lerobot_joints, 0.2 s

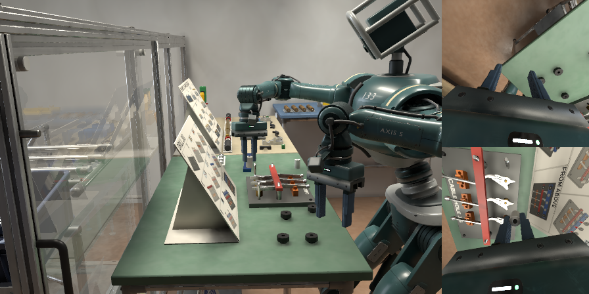R joints 96 38 -91 104 -83 85 -41, 450 -113 123, 2 12 -99, 96 29 5, 19. L joints 82 97 -72 128 97 -98 -110, 297 402 133, 0 0 -100, 62 -79 0, 56. Torso joints 366. Base. Camera 506 1224 493, 3 -97 -24, -100 -2 -4
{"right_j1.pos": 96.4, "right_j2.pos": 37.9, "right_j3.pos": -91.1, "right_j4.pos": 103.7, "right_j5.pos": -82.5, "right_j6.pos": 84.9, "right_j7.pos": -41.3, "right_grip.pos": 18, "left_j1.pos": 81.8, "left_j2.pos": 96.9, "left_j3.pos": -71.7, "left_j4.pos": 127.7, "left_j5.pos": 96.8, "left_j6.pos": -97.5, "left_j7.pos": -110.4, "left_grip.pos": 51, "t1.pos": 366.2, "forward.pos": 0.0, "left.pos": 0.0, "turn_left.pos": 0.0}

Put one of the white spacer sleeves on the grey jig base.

{"right_j1.pos": 96.8, "right_j2.pos": 29.8, "right_j3.pos": -90.2, "right_j4.pos": 101.6, "right_j5.pos": -81.8, "right_j6.pos": 85.3, "right_j7.pos": -34.7, "right_grip.pos": 0, "left_j1.pos": 81.8, "left_j2.pos": 96.9, "left_j3.pos": -71.7, "left_j4.pos": 127.6, "left_j5.pos": 96.8, "left_j6.pos": -97.4, "left_j7.pos": -110.5, "left_grip.pos": 51, "t1.pos": 366.4, "forward.pos": 0.0, "left.pos": -0.1, "turn_left.pos": 0.0}
